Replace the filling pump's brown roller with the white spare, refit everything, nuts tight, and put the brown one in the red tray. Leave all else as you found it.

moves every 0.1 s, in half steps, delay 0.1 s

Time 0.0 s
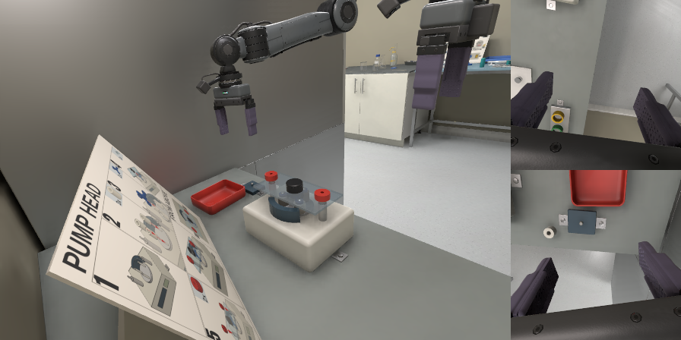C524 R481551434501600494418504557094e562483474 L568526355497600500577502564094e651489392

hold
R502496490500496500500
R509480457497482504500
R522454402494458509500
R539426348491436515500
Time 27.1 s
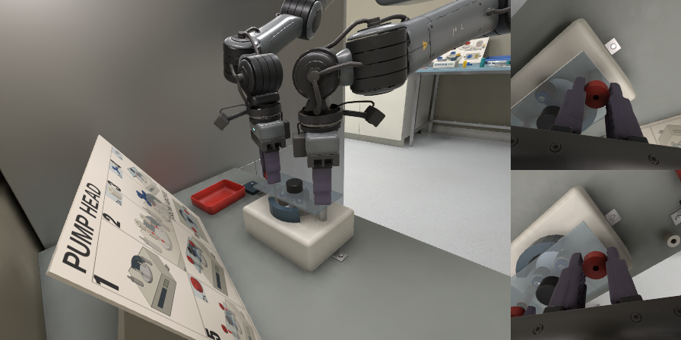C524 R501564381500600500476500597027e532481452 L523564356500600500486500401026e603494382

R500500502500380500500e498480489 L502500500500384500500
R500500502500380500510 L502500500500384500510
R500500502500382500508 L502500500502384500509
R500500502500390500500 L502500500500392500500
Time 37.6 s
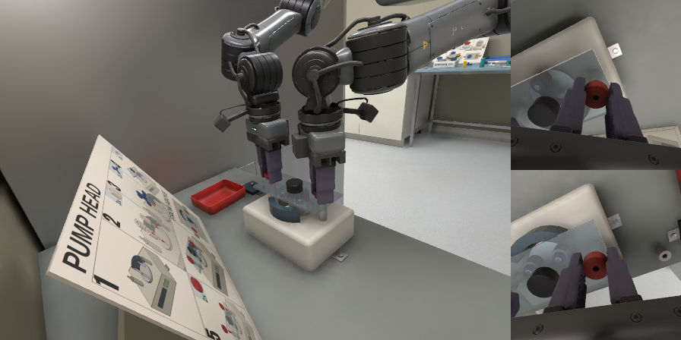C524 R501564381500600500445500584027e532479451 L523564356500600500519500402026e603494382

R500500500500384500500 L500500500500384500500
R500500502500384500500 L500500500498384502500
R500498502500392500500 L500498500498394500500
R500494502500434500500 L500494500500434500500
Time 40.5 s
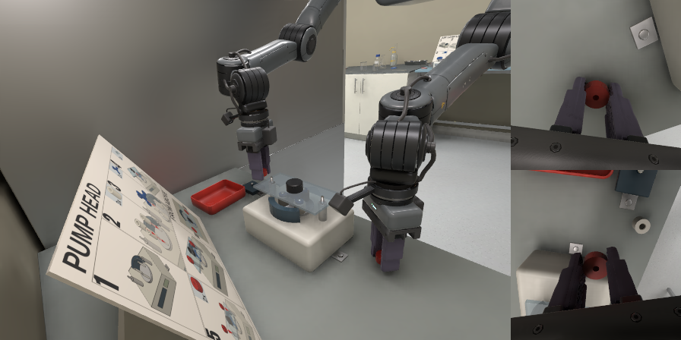C524 R495570400500600500548500587027e532498469 L547591340500600500495500600026e614508392

R492568523500588502500 L500504500500500500500
R493564519500574502500
R496552513500550502500
R497536508500526502500
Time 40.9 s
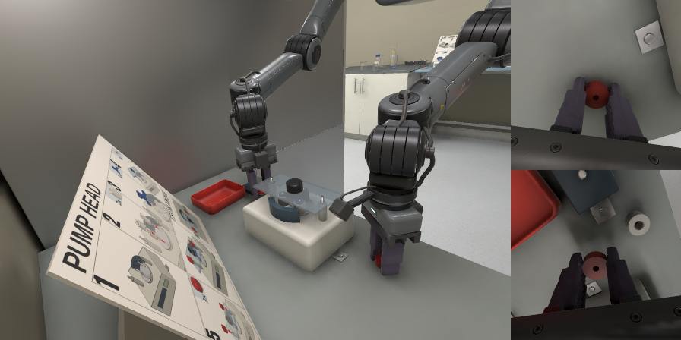C524 R493585405501600500594499535027e537505474 L546593340500600500492500600026e613508391

R498522502
R500510500
R500504498
R500502500
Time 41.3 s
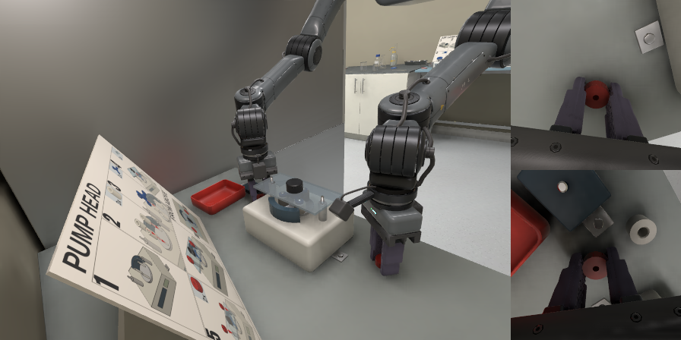C524 R493593407500600500598500518027e537505474 L546593340500600500492500600026e613508391

hold
hold
R502502500500500500511 L502502502500502500512
hold
L502502502500500500500
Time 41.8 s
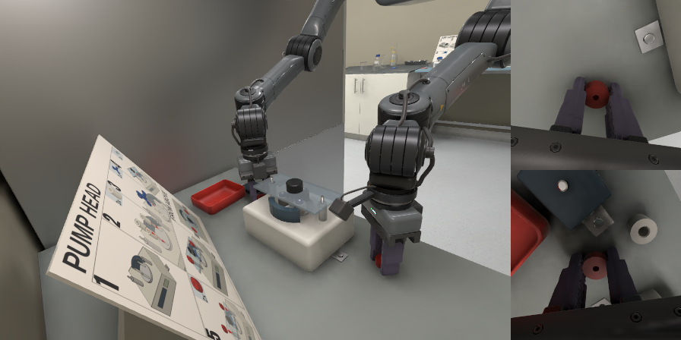C524 R493593407500600500598500518027e537505474 L546593340500600500493500600026e613508392

hold
hold
R500500500 L500502500
hold
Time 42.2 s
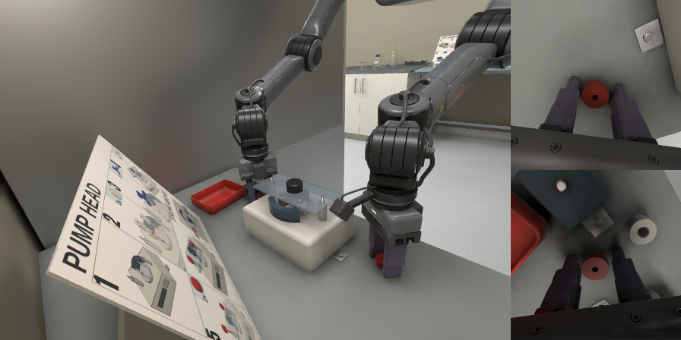C524 R493593407500600500598500518038e537505474 L547593340500600500493500600038e613508392

hold
hold
R500494500 L500494500
R500488500 L500488500
L500492500
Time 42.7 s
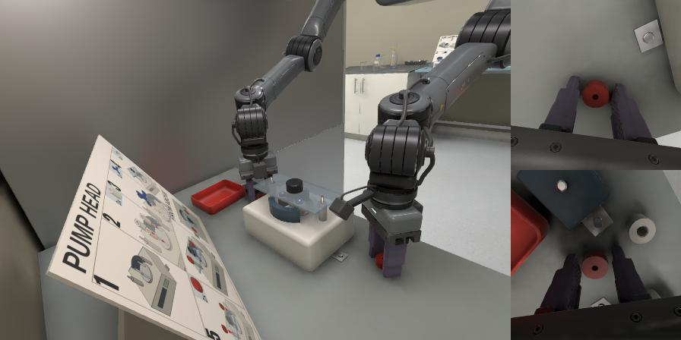C524 R493592407500600500598500518038e537505474 L546592340500600500493500600038e613508392

R500498502 Le509506495
hold
Re494494497
Re487488496 Le507502497
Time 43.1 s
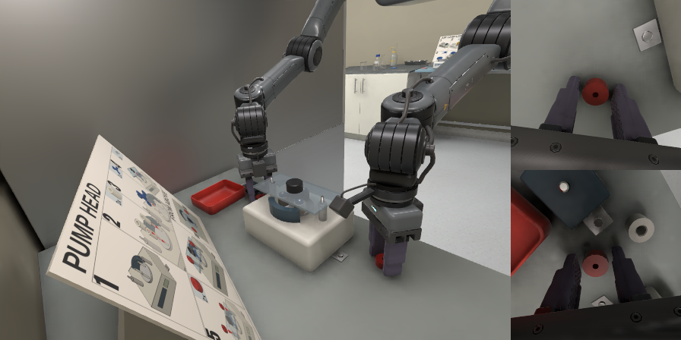C524 R493591407500600500598500518038e537506475 L547592340500600500493500600038e615509391

R498496500500502500488 L498496500500500500514
R500482498498504500500e493498505 L500480500
R501468496496512501500 L495460503497500504500
R494464497491532507500 L489440506492500509500
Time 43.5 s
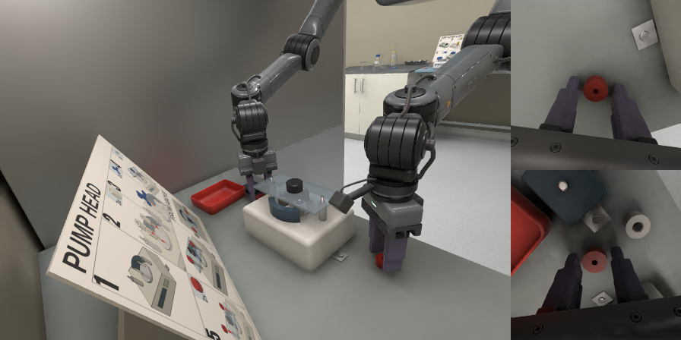C524 R493589407499600499599501516028e535504475 L546588340500600499493501600038e616510391

R495468495482554511500 L482426511488502514500
R493474495476574512500 L477418516483502519500
R489478492469586513500 L470414519480500523500
R488478488464590510500 L466416519479500527500
